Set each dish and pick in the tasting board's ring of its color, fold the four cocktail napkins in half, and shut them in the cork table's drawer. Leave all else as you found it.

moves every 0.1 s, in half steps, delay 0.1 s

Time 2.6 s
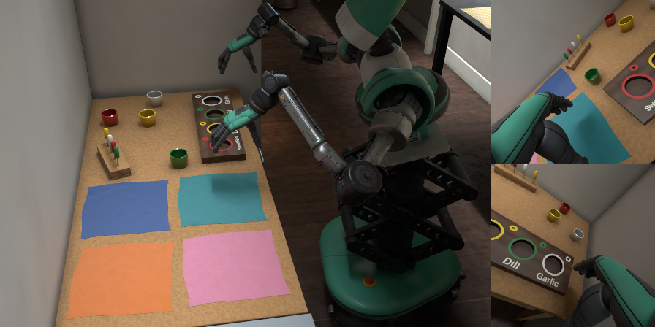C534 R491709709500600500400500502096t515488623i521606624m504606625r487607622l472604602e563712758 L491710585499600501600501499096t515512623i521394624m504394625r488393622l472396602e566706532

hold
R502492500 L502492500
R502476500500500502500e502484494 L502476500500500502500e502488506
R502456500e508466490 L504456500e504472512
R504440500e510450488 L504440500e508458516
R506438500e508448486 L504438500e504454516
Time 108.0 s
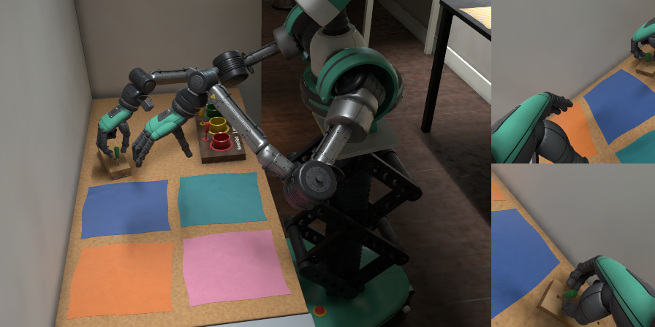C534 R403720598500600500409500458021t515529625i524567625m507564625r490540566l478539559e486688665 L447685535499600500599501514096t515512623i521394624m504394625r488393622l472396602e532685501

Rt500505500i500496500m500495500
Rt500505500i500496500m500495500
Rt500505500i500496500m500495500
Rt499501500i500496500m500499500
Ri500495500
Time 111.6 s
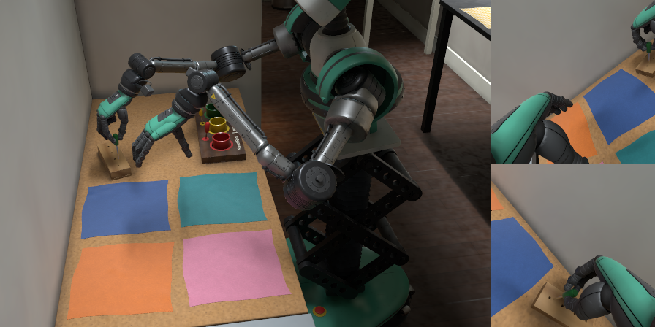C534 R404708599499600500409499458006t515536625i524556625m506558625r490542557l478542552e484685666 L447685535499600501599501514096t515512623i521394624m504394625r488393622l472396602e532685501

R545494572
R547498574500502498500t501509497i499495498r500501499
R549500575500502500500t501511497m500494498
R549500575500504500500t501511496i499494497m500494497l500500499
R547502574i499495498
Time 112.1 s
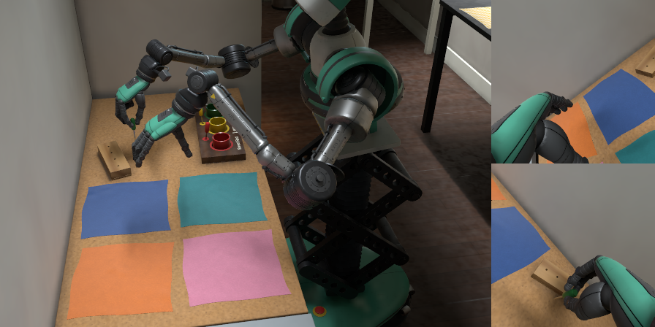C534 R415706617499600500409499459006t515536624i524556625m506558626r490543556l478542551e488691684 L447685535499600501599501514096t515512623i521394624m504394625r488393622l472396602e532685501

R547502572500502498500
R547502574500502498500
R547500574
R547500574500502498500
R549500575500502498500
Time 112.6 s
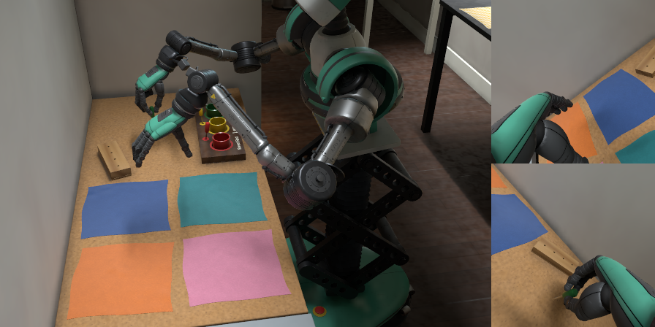C534 R426706635499600500408499461005t515536624i524556625m507558625r490543556l478542551e498695702 L447685535499600501599501514096t515512623i521394624m504394625r488393622l472396602e532685501

R549500575500504498500
R547500574
R545502574500502498500
R545502574500502498500
R547500574
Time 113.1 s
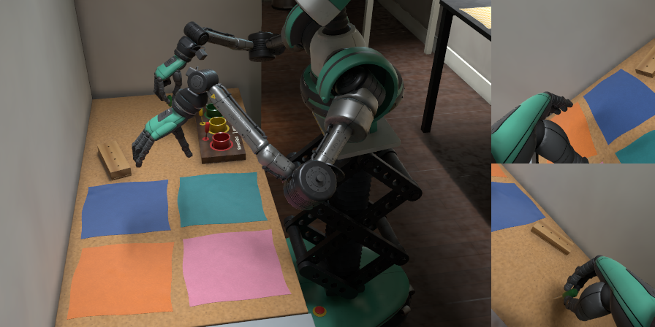C534 R438707654499600500407499463005t515536624i524556625m507558625r490543556l478542551e512693719 L447685535499600501599501514096t515512623i521394624m504394625r488393622l472396602e532685501

R547500574500504498500t501509497
R544500570t501508498m499495498e576432567
R541500563498504498500t501507498i499496499e572434554
R539502559m500496498e572478532
R541512559500500500500e576534506
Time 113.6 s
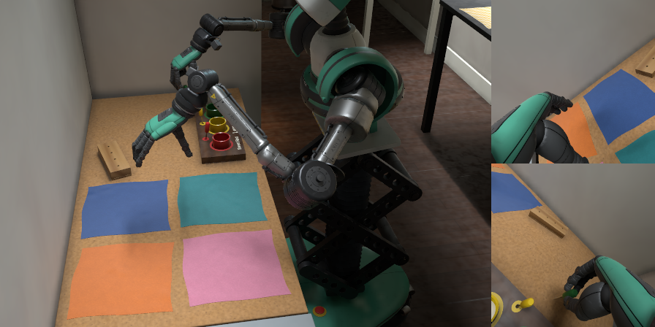C534 R449706671500600500406500466006t515536624i524556625m506557625r490543556l478542551e531679735 L447685535499600501599501514096t515512623i521394624m504394625r488393622l472396602e532684501

R539520561t501509497m500496498
R534522554t501510497i498495498m500495498
R526520541t501511497m499494498
R516516527
R508510515t501507498i499496498m500496498
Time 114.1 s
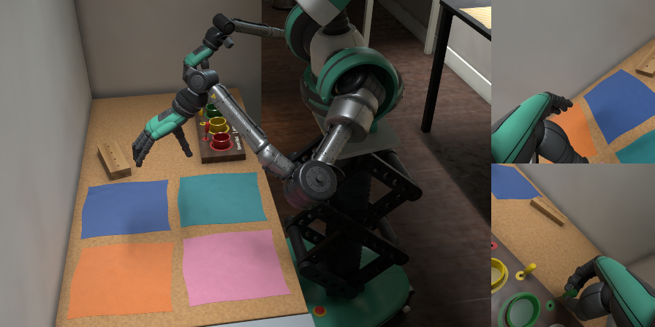C534 R457711683499600499406499465006t515536624i523556625m506557625r490543556l478542551e547690734 L448685535499600500599501514096t515512623i521394624m504394625r488393622l472396602e532685501

hold
hold
Ri500496499l501500501
hold
hold
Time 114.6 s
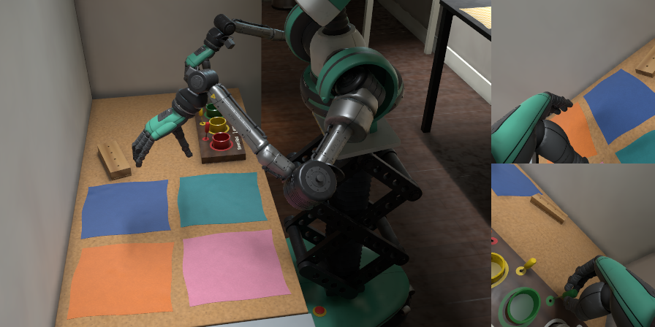C534 R458712685500600500406500465006t515535624i524556625m507557625r490543556l478542551e549692733 L447685535499600500599501514096t515512623i521394624m504394625r488393622l472396602e532685501

R502500500
R502502500
R504504501
R504506501
R504508501
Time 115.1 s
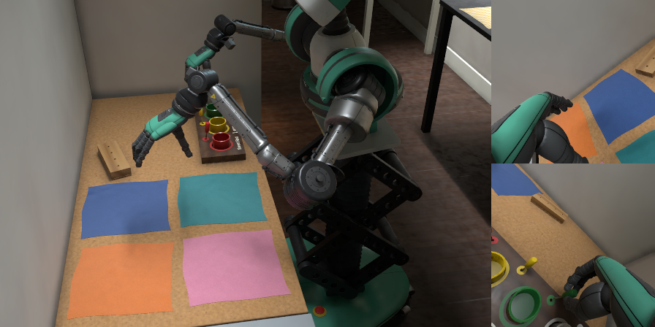C534 R458712685500600500406500465006t515535624i524556625m507557625r490543556l478542551e550692733 L447685535499600500599501514096t515512623i521394624m504394625r488393622l472396602e532685501

R502508500
R502510500
R502510500
R500510500
R500508500
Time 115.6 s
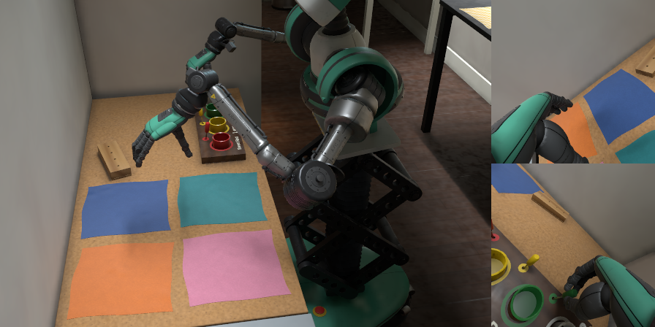C534 R459715685500600500406500465006t515535624i524556625m507557625r490543556l478542551e552693732 L447685535499600500599501514096t515512623i521394624m504394625r488393622l472396602e532685501

R500508500
R500508500
R500508500
R500508500
R500510500
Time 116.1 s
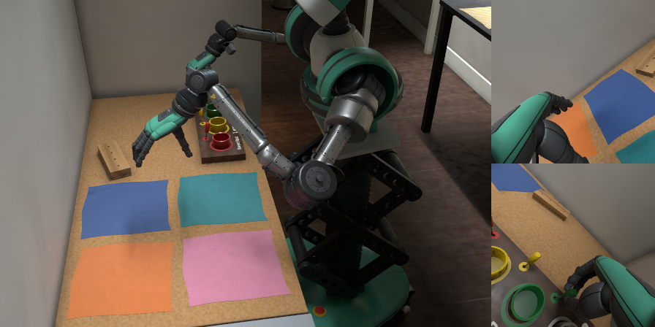C534 R458717685500600500406500465006t515535624i524556625m507557625r490543556l478542551e552694732 L447685535499600500599501514096t515512623i521394624m504394625r488393622l472396602e532685501

R500510500
R500508500
R500508498
R500508498
R500510500
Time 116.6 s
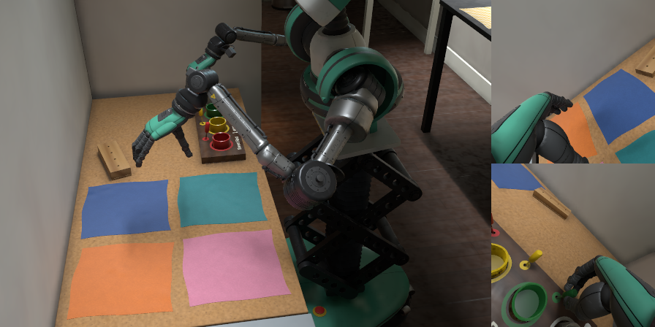C534 R458719685500600500406500465006t515535624i524556625m507557625r490543556l478542551e553694732 L447685535499600500599501514096t515512623i521394624m504394625r488393622l472396602e532685501

R500510500
R502508500
R502498500
Rt500509497
hold
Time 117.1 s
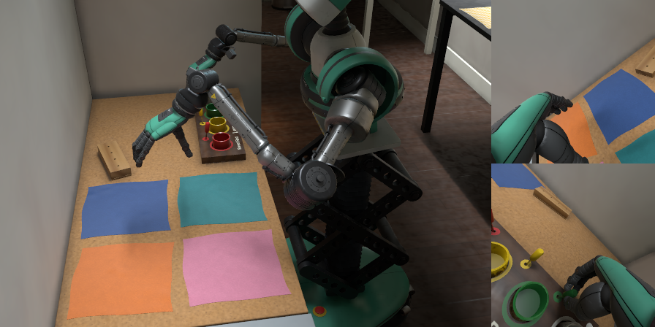C534 R459720685500600500406500465006t515535624i524556625m507557625r490543556l478542551e553695732 L448685535499600500599501514096t515512623i521394624m504394625r488393622l472396602e532685501

R500500500
Rt501509498m499495498
hold
Rt501506499i499497499m500497499
Rt500502500i500499500m500499500
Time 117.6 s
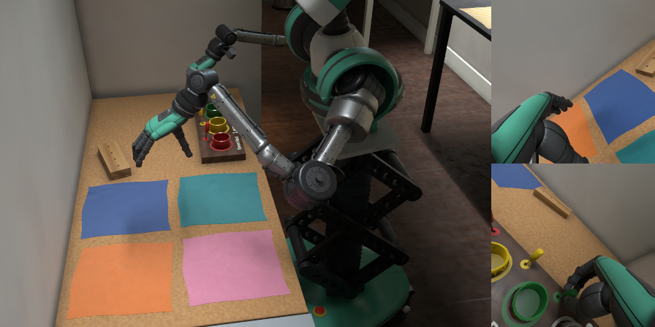C534 R458720685500600500406500465006t515536625i524556625m506558625r490543556l478542551e553695732 L447685535499600500599501514096t515512623i521394624m504394625r488393622l472396602e532685501

Rt500499500i500501500m501501500
Rt500499500i500501500m500502500
Rt500498499i500502499
Rt500497500i500503500m500503500
Rt500494500i500508500m500507500r500499502l500499501
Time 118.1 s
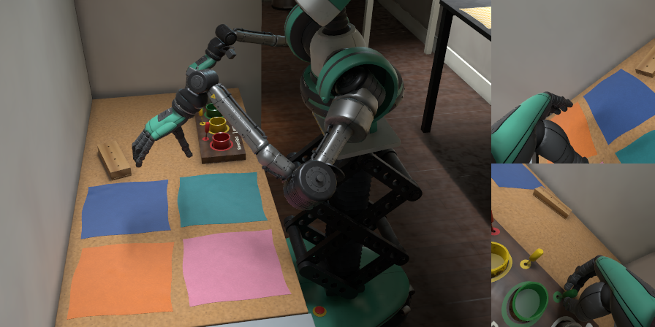C534 R458720685500600500406500465010t515534624i524558625m507560625r490543556l478542551e553695732 L447685535499600500599501514096t515512623i521394624m504394625r488393622l472396602e532685501

Rt500489500i500513501m500511500r500497503l500498503
Rt500488500i500514500m500512500r500498506l501497504
Rr500500504l501499505
Rr500500503
Rr500500502l500500503
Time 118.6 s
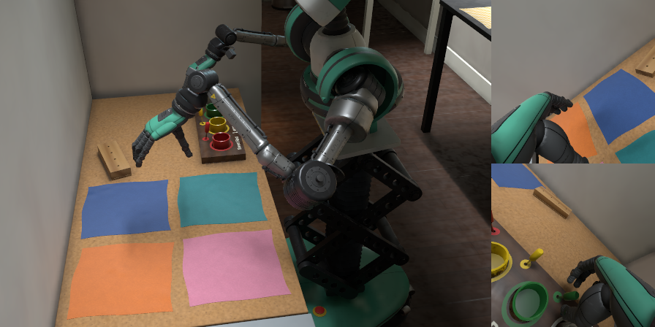C534 R458720685500600500406500465037t514521625i524573625m507573625r490541562l479539556e553695732 L447685535499600500599501514096t515512623i521394624m504394625r488393622l472396602e532685501

Rr500500502
Rr500500502l500500502
Rr500500502
Rr500500502
hold
Rr500499501
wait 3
Li501500500r500511501l500502501
Li502500500m501500500r500542494l502524507
Lm502500500r502564467l506554496
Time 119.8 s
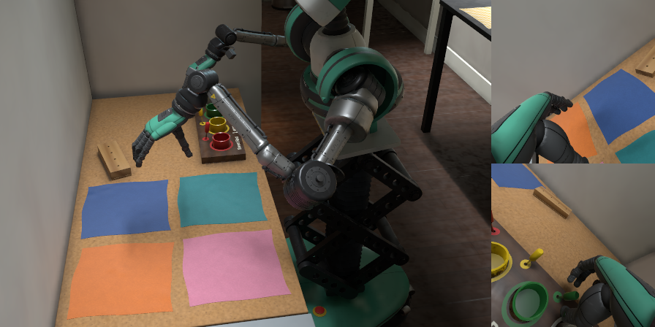C534 R458720685500600500406500465039t514519625i524574625m507574625r490540566l478539559e553695732 L447685535499600500599501514096t515512623i521394624m504394625r488395622l472396602e532685501

Li502500500r503553448l507562468
Lr502525453l504540454
Ll502513464
Lr500500492
Li500502501r500500497l501499494
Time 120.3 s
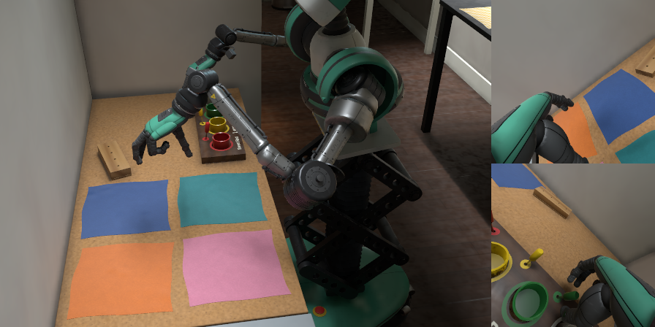C534 R458720685500600500406500465039t514519625i524574625m507574625r490540566l478539559e553695732 L447685535499600500599501514096t515512623i524395624m506394625r490460569l478461564e532685501

R500494500 L499502506t500494501i500509501m500506500
R500486500 L495504517500502500500t500489501i500514501m500512500
R500468500 L488510537500506500500t500489501i500512500m500512500
R500452500 L481516556500508500500t500488500i500510499m500512500
R491444494 L477522569500510500500t500487500i500511500m500512500
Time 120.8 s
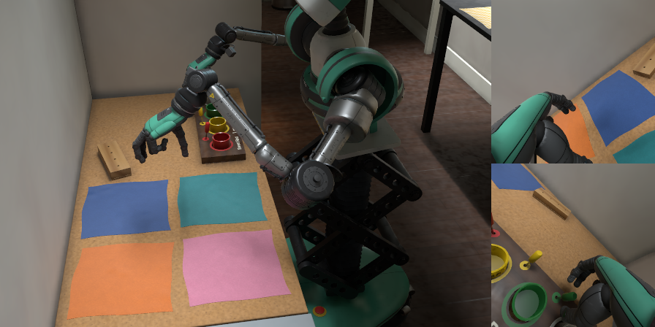C534 R458718685500600500406500466039t514519625i524574625m507574625r490540566l478539559e552694732 L446686538499600500599501512082t515503624i524408626m506404625r490460566l479461560e530685503

R478446484 L474524577500510500500t500487500i500512500m500512500
R466462470500498500500 L473524579500512500500t500487500i500513500m500512500
R456480461500494500500 L473524579500512500500t500488500i500512500m500512500
R450494456500494500500 L476524577500510500500t500490500i500505500m500512500
R450498460498494500500 L476524575500510500500t500492500i500505500m500505500
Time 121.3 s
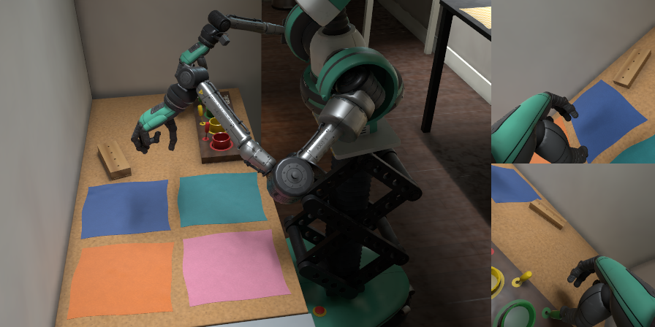C534 R453707679500600500407500464039t514519625i524574625m507574625r490540566l478539559e540684736 L440691557500600500600500503046t515484624i524425625m506422625r490460566l479461560e521688512

R451500462e439492486 L476522573500510500500t500498500m500504500
R450500458498496502500 L476522575500510500500t500497500
R447500451500494502500 L476524577500510500500t500495499i500503499m500505499r500500499l500500499
R447498453500492502500 L473524579502512502500t500499500i500500501m500501500
R447498453500494500500 L473524579502512500500i500499500
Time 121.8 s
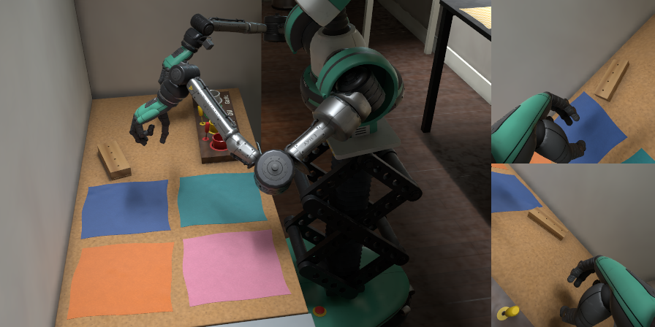C534 R440707669500600500408500460039t514519625i524574625m507574625r490540566l478539559e524683732 L434697576500600500600500494031t515476624i524431625m506430625r490460566l479461560e513690523

R449500453500494500500 L475524579500512500500
R449500453502494502500 L476522577500510500500r500500501
R450500456500494502500 L476522575500510502500
R454498460500496502500 L477520569500510502500
R461498467500496502500 L480518560502508500500e484492538
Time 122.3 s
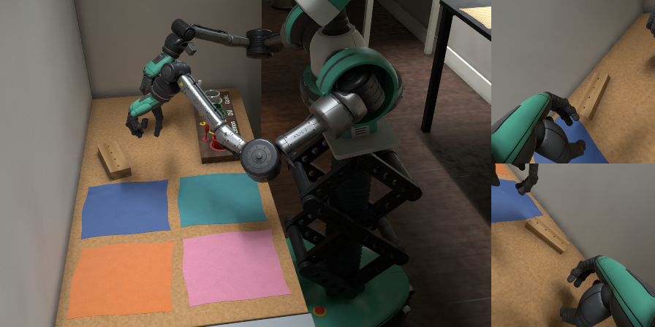C534 R427707658500600500411500455039t514519625i524574625m507574625r490540566l478539559e509690718 L427703596500600500599499484032t515477624i524430625m506430625r490460566l479461559e506690536

R472498475 L485514546502506500500
R482498483 L491508529
R489498490 L497504518500502502500
hold
hold
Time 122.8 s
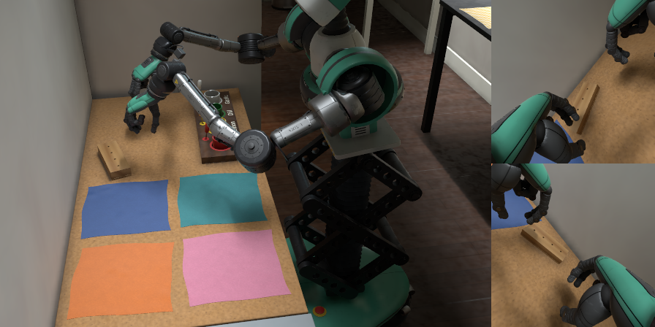C534 R420707652500600500412500453039t514519625i524574625m507574625r490540566l478539559e503691711 L424707606500600500598500480032t515477624i524430625m506430625r490460566l479461559e503689543

hold
E505501
E523505
L500500500 E552511
E587518
E619524
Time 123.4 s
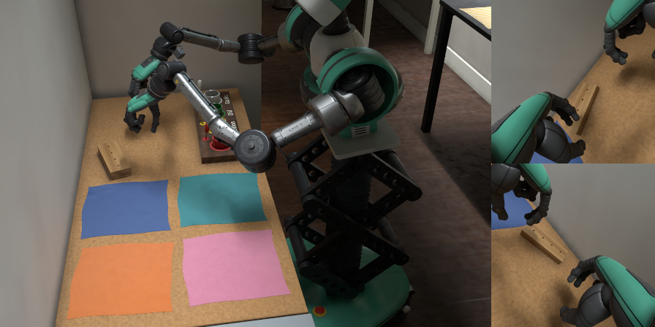C534 R420707652500600500412500453039t514519625i524574625m507574625r490540566l478539559e503691711 L424707606500600500598500480032t515477624i524430625m506430625r490460566l479461559e503689543

E643529
R501500498 E658533
E662534
E655532
E637528
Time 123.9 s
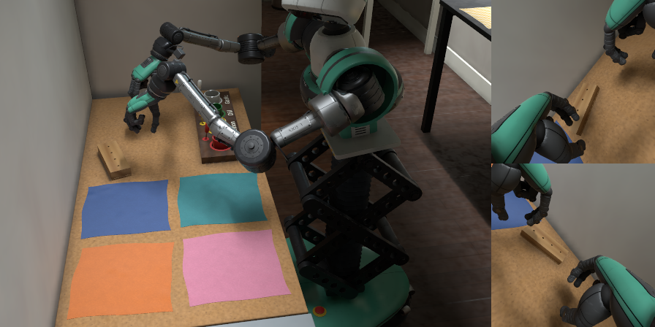C534 R420707652500600500412500453039t514519625i524574625m507574625r490540566l478539559e503691711 L424707606500600500598500480032t515477624i524430625m506430625r490460566l479461559e503689543

E609522
E574515
hold
hold
hold
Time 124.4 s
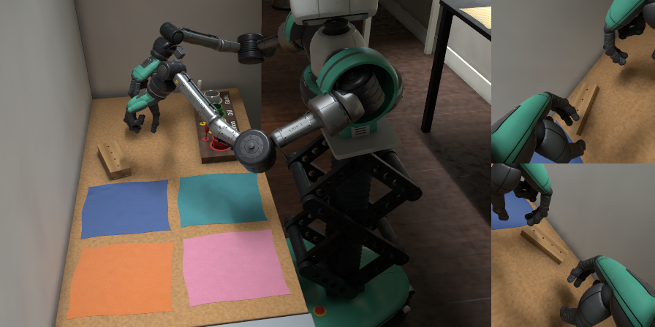C534 R420707652500600500412500453039t514519625i524574625m507574625r490540566l478539559e503691711 L424707606500600500598500480032t515477624i524430625m506430625r490460566l479461559e503689543

hold
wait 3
E494501
E475501
E445502
E410503
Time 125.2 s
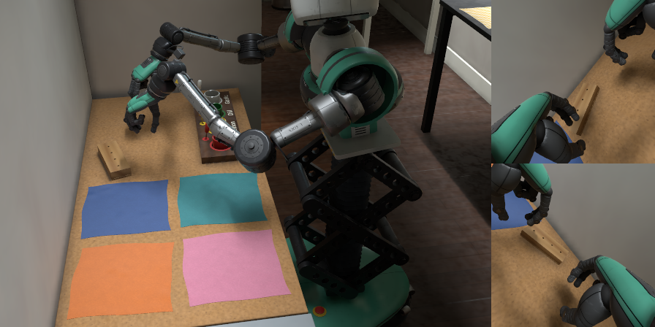C534 R420707652500600500412500453039t514519625i524574625m507574625r490540566l478539559e503691711 L424707606500600500598500480032t515477624i524430625m506430625r490460566l479461559e503689543

E379505
E355506
E340506
E337506
E344506
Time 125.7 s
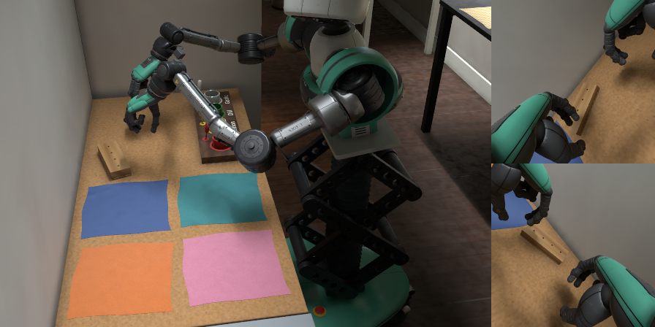C534 R420707652500600500412500453039t514519625i524574625m507574625r490540566l478539559e503691711 L424707606500600500598500480032t515477624i524430625m506430625r490460566l479461559e503689543

E363505
E390504
E425503
hold
hold
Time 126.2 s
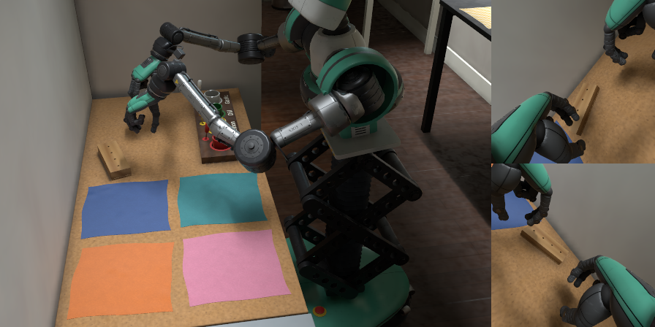C534 R420707652500600500412500453039t514519625i524574625m507574625r490540566l478539559e503691711 L424707606500600500598500480032t515477624i524430625m506430625r490460566l479461559e503689543

hold
hold
hold
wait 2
B499502500
B497508500
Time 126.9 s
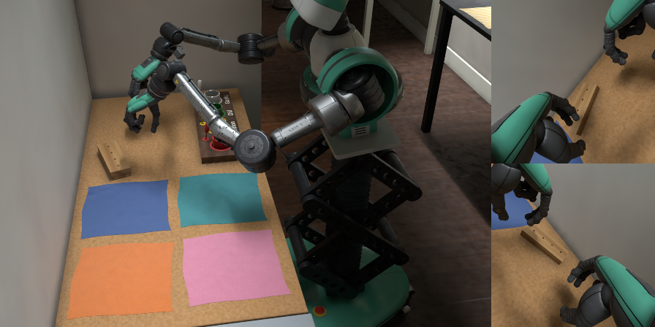C534 R420707652500600500412500453039t514519625i524574625m507574625r490540566l478539559e503691711 L424707606500600500598500480032t515477624i524430625m506430625r490460566l479461559e503689543

B494517500
B490526500
B486535500
B483543500
B482549500
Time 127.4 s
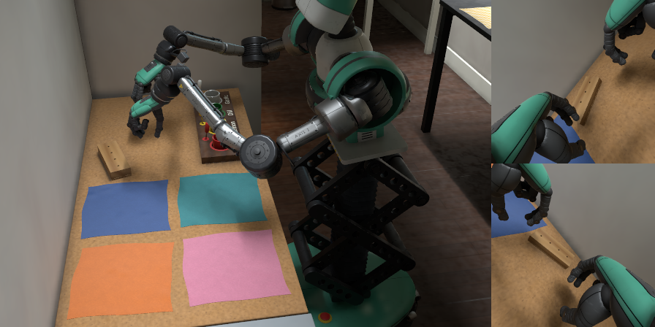C534 R424707643500600500412500453039t514519625i524574625m507574625r490540566l478539559e507691702 L428707598500600500598500480032t515477624i524430625m506430625r490460566l479461559e508689535

B480553499
B479555499
B478557500
B478557500
B478556500
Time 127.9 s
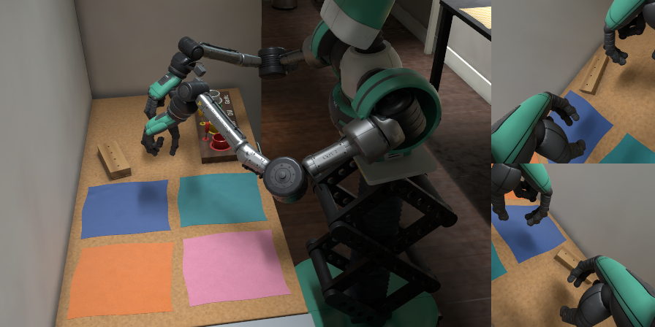C534 R438707618500600500411500453039t514519625i524574625m507574625r490540566l478539559e521691678 L442707573500600500598500479032t515477624i524430625m506430625r490460566l479461559e522689510

B480552499
R500500502 B482547500
B484541500
B487534500
B490526500
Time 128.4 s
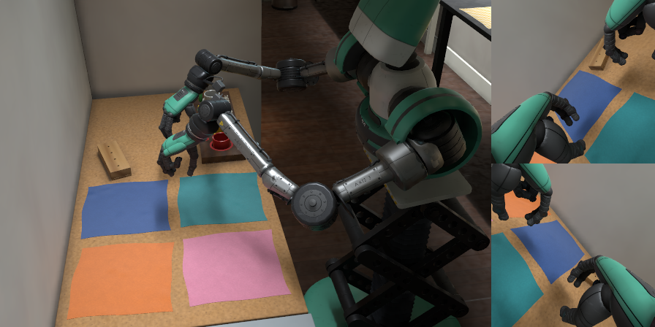C534 R452707594500600500411500453039t514519625i524574625m507574625r490540566l478539559e535691654 L456707549500600500598500479032t515477624i524430625m506430625r490460566l479461559e535689486

B494517500
hold
hold
hold
hold
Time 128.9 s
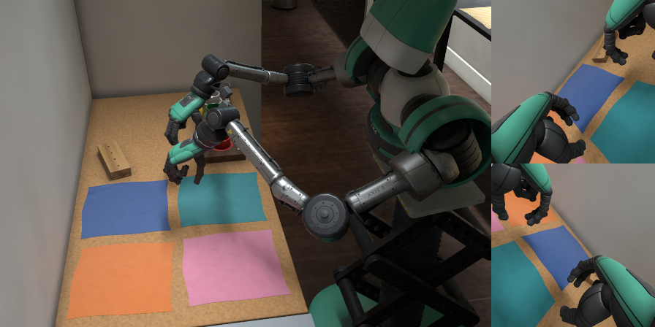C534 R456707587499600500411500454039t514519625i524574625m507574625r490540566l478539559e538691647 L460707542500600500598500479032t515477624i524430625m506430625r490460566l479461559e539689479

hold
hold
hold
hold
hold
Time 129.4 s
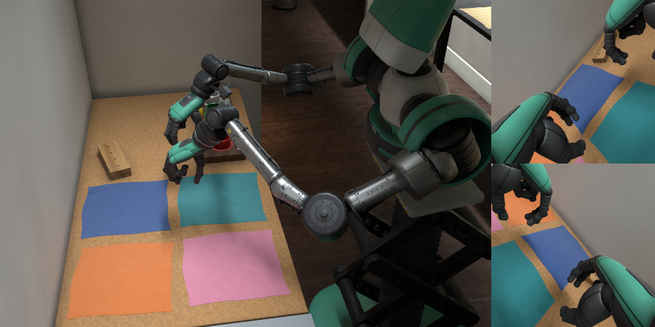C534 R455707587500600500411500454039t514519625i524574625m507574625r490540566l478539559e538691647 L460707542500600500598500479032t515477624i524430625m506430625r490460566l479461559e539689479

hold
hold
R500508498t501504500i500496500m500496500 L500508500
R500520500t501505499i499499500m500498499 L500520500
R502542498t500503500i500499500m500498500 L502542498
R502558498t500502500m500499500 L503558496
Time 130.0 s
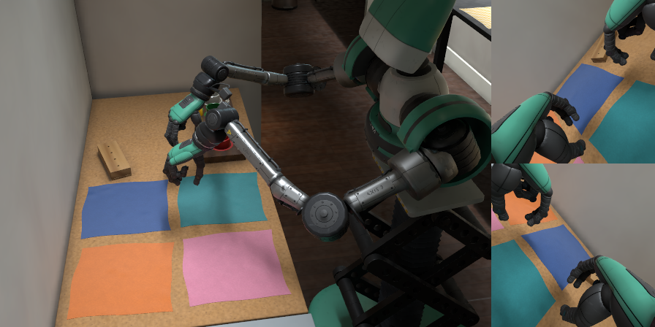C534 R455708587500600500411500453034t515522624i524572625m507572625r490540566l478539559e539692647 L459709542500600500598500479032t515477624i524430625m506430625r490460566l479461559e539690479

R503568496t500505499i500497500m500497500r500501499l501500499 L503568496
R503570496t500501500i500501500m499500500r500501500l501500500 L503570496
R503570496t500504499i500498500m500498499 L502570498
R503568496t500498500m500500501r500500501 L502568498
R503558496500498500500 L500558498
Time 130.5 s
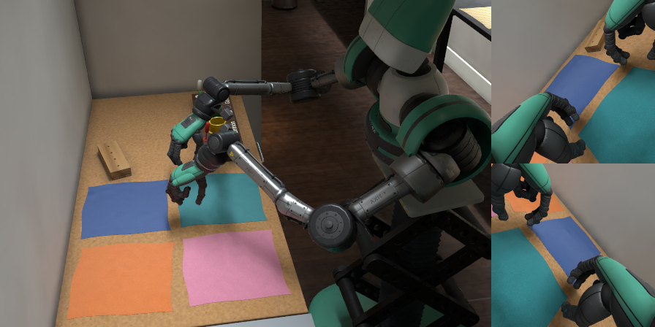C534 R456725587500600500411500454030t515526624i524572625m506570625r490541566l479540559e543697647 L460725542500600500598500479032t515477624i524430625m506430625r490460566l479461559e543697478

R502548498t500497501m500500501 L500548498
R502530500 L500532498
R502518500 L502520500
R500508500 L502506500
hold
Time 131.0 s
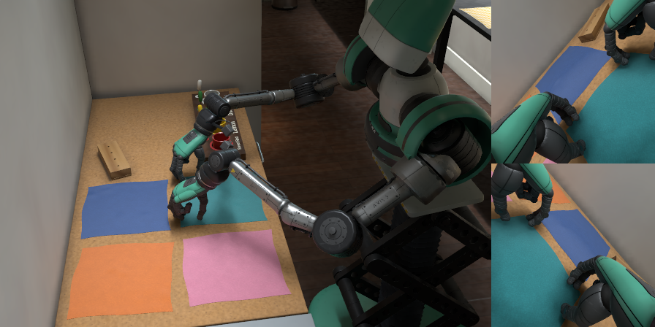C534 R456735586500600500412500453031t515524625i524570625m506570626r490540566l479539559e545700646 L460736541500600500598500479032t515477624i524430625m506430625r490460566l479461559e546700478

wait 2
L500500500
R502502500 L500504500
R502504500 L500506500
R500506500 L500506500
R500506500 L500504500
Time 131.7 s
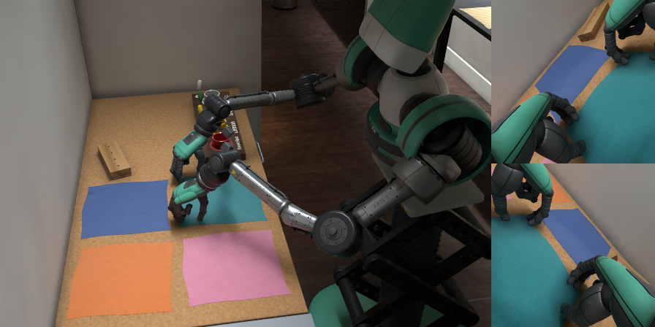C534 R456737586500600500412500453031t515524625i524570625m506570626r490540566l479539559e546700646 L460737541500600500598500479032t515477624i524430625m506430625r490460566l479461559e546701478

R500506498 L500504500
R502508500m500501500 L500506500
L500508500
Lm501500500
R500506500 Lt500499500
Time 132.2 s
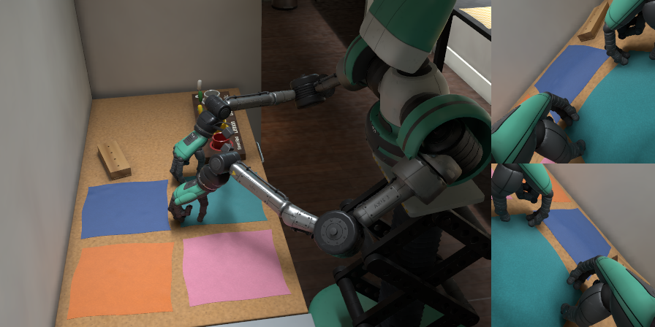C534 R456737586500600500412500453031t515524625i524570625m506570625r490540566l479539559e546700646 L460737541499600500598501479032t515477624i524430625m506431625r490460566l479461559e547701479

Lm501499500
hold
Li500500501
Rt501501499
Lm500499501
Rt501504500i500498501m500497500 L502508498t500497500i500503500m500502500
R502506498t500504500i500496500m500495500 Lt500495500i500506500m499505500
R504508499i500496500 L506508501
R508508499t500504500i500494500m500495500 Lt500495500i500502499m500505500
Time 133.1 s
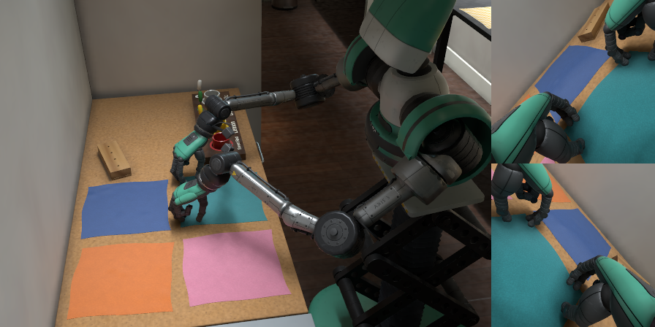C534 R456737586499600500412499453027t515526624i524569626m506567625r490540566l479539559e546700646 L460737541499600500598501479026t515473624i524431626m506433625r490460566l479461559e547701478

R508508499m500495500 L510510503t500496500m500505500
R510510499t501504500i500499500m500495500 L510510503t500496500m500505500
R510510497t500504500m500495500 L512508504t500496500i500501500m500505500
R512510498t500504500m500495500 L510508503t501496500m500505500
R512508498m500495500 L510508503t501496500i500499500m500501500
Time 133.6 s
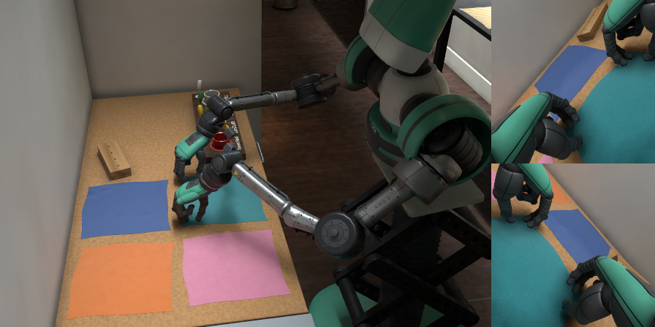C534 R457737586499600499412498453018t515531624i524569626m506559625r490540566l479539559e547701647 L461737542499600500598501479017t514467624i524432625m506438626r490460566l479461559e547702478

R512508498t501504500m500495500 L510508503t501496500
R510508499t501504500m500495500 L510508503t501496500
R510508499m500495500 L509508505t500496500
R510508499t500504500m500494499 L509508505t500496500m500501500
R508510499t500504500m500494499 Lt500496500
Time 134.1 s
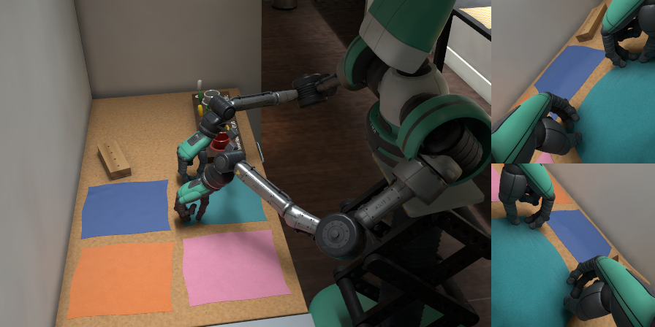C534 R459737586499600499412499453010t515536624i524570626m506552626r490540566l479539559e548701648 L463737543499600500598501479013t515461624i524431625m506437625r490460566l479461559e548702478

Lt501496500
Rt500504500m500499499 Lt501495500m500501500
R504508501t500505500m500501500 Lt501494500i500499500
hold
Rt500506500
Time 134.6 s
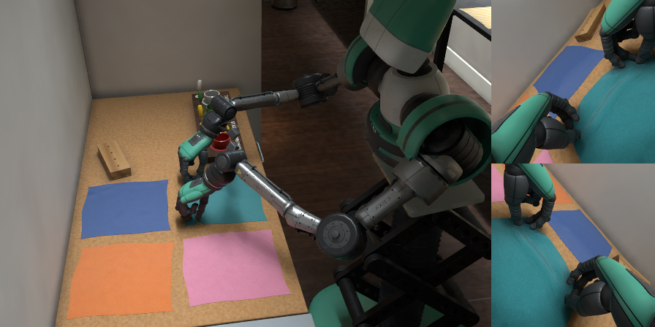C534 R460737586499600500412499453005t515540625i524570626m507550625r490540566l479539559e548701648 L464737543499600500598501479008t513457625i524430625m506437626r490460566l479461559e548702478

R500510500t500506499 L500506500t503486495i499509499m500509498r500499498l500500499
Rt501506499 Lt505473488i499515497m500514494r500500497l500500497
Rt501509497i499494499m499495498r500500499 L498506500t506465481i498519494m499518491l501500497
Rt503522490i498488496m498489494r500500497l500500498 Lt503472484i498516495m499516492r500500497
Rt504533482i498483494m498483490 Lt502476486m499513494r500500497l501499498
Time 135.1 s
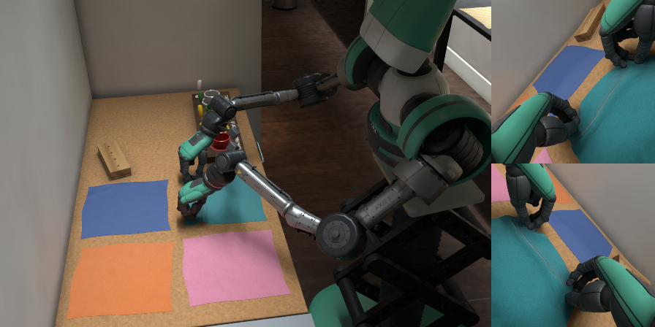C534 R460737586500600500412500453000t515543625i523565625m506550626r490540566l479539559e548701648 L464737543499600500598501479000t517442620i523436624m505447622r490460564l479461557e548702478

R498500500t504534481i498486495m498483490r500500497l500500497 L498500500i498515495l501500498
Rt503525485r500500497 Li498516495m500504499r500500497l500500498
Rm499493496r500500497l501500498 Lr500500497l500500498
Rt503522487r500500497l501501498 Ll500500498
Rr500500497l501501498 Lr500499497l500499498
